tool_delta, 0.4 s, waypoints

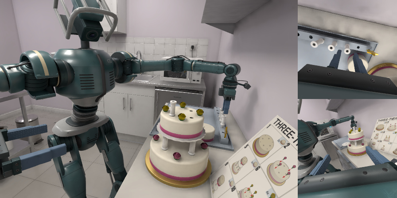R -212 199 316, 69 9 72, 72 0 -69, 110. L 410 300 798, 1 100 -1, -30 -1 -95, 38. Base. Camera 438, 1 30 95, 100 -4 0

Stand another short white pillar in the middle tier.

R500500500 L500500545500500500500 B500500500
